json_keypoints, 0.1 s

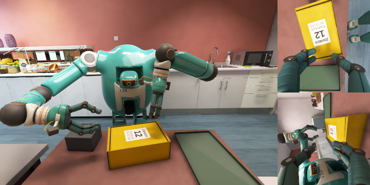R 459 -164 980, -13 96 -27, -6 -28 -96, 45, tips 0 -32 145, 12 31 147, -12 31 147. L 439 65 975, 3 -18 -98, -96 26 -8, 40, tips 0 29 146, 12 -28 147, -12 -28 147. Base. Camera 889 -68 1212, -94 15 -31, 17 99 -3
{"right": {"points": [474.5, -278.3, 1012.2, 461.1, -154.6, 1011.5, 457.4, -172.7, 948.7], "thumb": [0.0, -31.7, 145.3], "index": [11.5, 30.9, 146.6], "middle": [-11.5, 30.8, 146.9]}, "left": {"points": [435.1, 87.1, 1093.0, 409.9, 72.8, 972.7, 467.9, 57.3, 977.5], "thumb": [0.0, 29.3, 145.5], "index": [11.5, -28.2, 146.7], "middle": [-11.5, -28.0, 146.7]}, "base": [0.0, 0.0, 0.000]}

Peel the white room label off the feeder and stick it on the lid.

{"right": {"points": [474.6, -278.5, 1010.9, 461.1, -154.9, 1010.1, 457.4, -172.9, 947.5], "thumb": [0.0, -31.7, 145.2], "index": [11.5, 31.2, 146.5], "middle": [-11.5, 30.9, 146.8]}, "left": {"points": [434.3, 94.1, 1101.7, 407.9, 80.4, 981.5, 467.2, 64.4, 986.0], "thumb": [0.0, 29.3, 145.8], "index": [11.5, -29.2, 146.8], "middle": [-11.5, -28.4, 147.0]}, "base": [0.1, -0.2, -0.001]}
